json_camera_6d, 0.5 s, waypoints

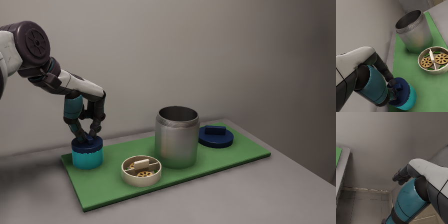R 580 -111 581, -5 92 39, -2 -39 92, 119, tips 21 -14 152, 30 130 154, 6 130 155. L -192 49 707, -6 89 46, -62 33 -71, 0, tips 21 -44 153, 26 -71 154, 9 -55 79. Base. Camera 423, 5 -92 -39
{"right": {"position": [0.580, -0.111, 0.581], "rotation": [-0.999, -0.037, -0.038, -0.021, -0.389, 0.921], "gripper": 0.119, "thumb": [0.021, -0.014, 0.152], "index": [0.030, 0.130, 0.154], "middle": [0.006, 0.130, 0.155]}, "left": {"position": [-0.192, 0.049, 0.707], "rotation": [0.780, 0.326, -0.534, -0.623, 0.326, -0.711], "gripper": 0.000, "thumb": [0.021, -0.044, 0.153], "index": [0.026, -0.071, 0.154], "middle": [0.009, -0.055, 0.079]}, "base": [0.000, 0.000, 0.000]}

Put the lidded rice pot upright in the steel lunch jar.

{"right": {"position": [0.580, -0.111, 0.581], "rotation": [-0.999, -0.037, -0.038, -0.021, -0.389, 0.921], "gripper": 0.119, "thumb": [0.021, -0.014, 0.152], "index": [0.030, 0.130, 0.154], "middle": [0.006, 0.130, 0.155]}, "left": {"position": [-0.191, 0.036, 0.701], "rotation": [0.801, 0.317, -0.508, -0.596, 0.335, -0.730], "gripper": 0.000, "thumb": [0.026, -0.076, 0.139], "index": [0.030, -0.039, 0.138], "middle": [0.009, -0.056, 0.079]}, "base": [0.000, 0.000, 0.000]}
